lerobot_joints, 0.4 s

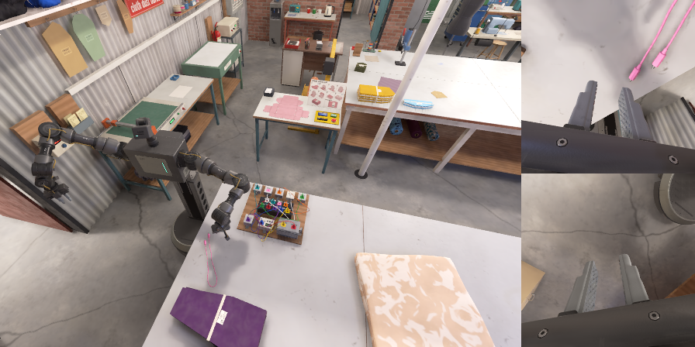R joints -25 132 11 109 -57 29 -94, 437 -501 1173, 1 1 -100, -71 71 0, 27. L joints 87 77 -96 100 -83 18 144, 371 493 1002, -17 -30 -94, 53 -83 17, 27. Torso joints 837. Base. Camera 1012 918 2391, -65 -14 -75, -20 98 -1
{"right_j1.pos": -24.7, "right_j2.pos": 131.8, "right_j3.pos": 10.8, "right_j4.pos": 109.0, "right_j5.pos": -57.3, "right_j6.pos": 28.7, "right_j7.pos": -93.7, "right_grip.pos": 24, "left_j1.pos": 87.2, "left_j2.pos": 76.6, "left_j3.pos": -96.4, "left_j4.pos": 100.3, "left_j5.pos": -83.2, "left_j6.pos": 17.5, "left_j7.pos": 144.3, "left_grip.pos": 25, "t1.pos": 836.8, "forward.pos": 0.0, "left.pos": 0.0, "turn_left.pos": 0.0}

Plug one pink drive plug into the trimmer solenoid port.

{"right_j1.pos": -24.7, "right_j2.pos": 131.9, "right_j3.pos": 10.8, "right_j4.pos": 108.8, "right_j5.pos": -57.4, "right_j6.pos": 29.0, "right_j7.pos": -93.9, "right_grip.pos": 24, "left_j1.pos": 92.9, "left_j2.pos": 67.8, "left_j3.pos": -107.7, "left_j4.pos": 95.0, "left_j5.pos": -84.1, "left_j6.pos": 24.7, "left_j7.pos": 143.5, "left_grip.pos": 25, "t1.pos": 835.1, "forward.pos": -0.2, "left.pos": 0.0, "turn_left.pos": 0.0}
